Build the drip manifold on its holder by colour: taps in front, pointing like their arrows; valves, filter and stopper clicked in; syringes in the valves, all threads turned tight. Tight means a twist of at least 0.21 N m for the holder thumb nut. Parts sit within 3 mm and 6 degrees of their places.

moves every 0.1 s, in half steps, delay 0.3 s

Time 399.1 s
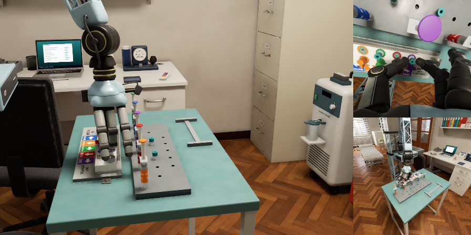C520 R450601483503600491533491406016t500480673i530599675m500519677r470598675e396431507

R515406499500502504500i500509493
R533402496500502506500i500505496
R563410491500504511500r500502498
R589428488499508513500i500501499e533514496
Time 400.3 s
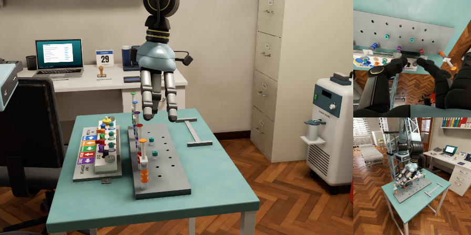C520 R480578478485598490526495404022t500476676i530625657m500522678r470624657e404436507

R500552500
R501528502
hold
R498502501
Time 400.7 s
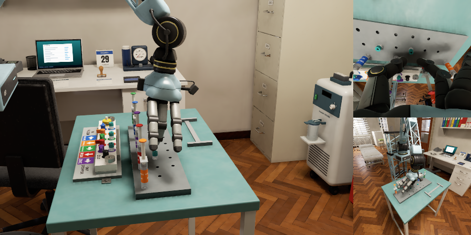C520 R482597478483598490525494403022t500476676i530625657m500522678r470624657e416446506

hold
hold
hold
R500504500
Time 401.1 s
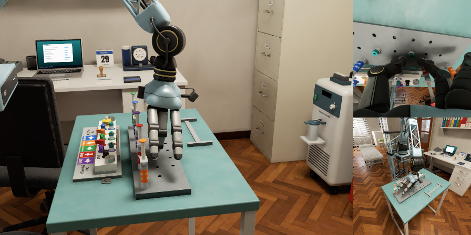C520 R482601478484598490525494403022t500476676i530625657m500522678r470624657e418447506

R498510501e502504489
R498518501502500499500e506508487
R497522499
R500522500
R500518500
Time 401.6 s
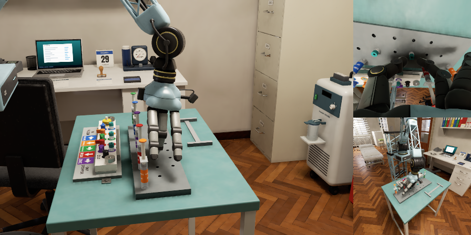C520 R481602478484598490525494403022t500476676i530625657m500522678r470624657e418447505

hold
hold
Rt500501500m500498500
R500500500t500505500m500495500
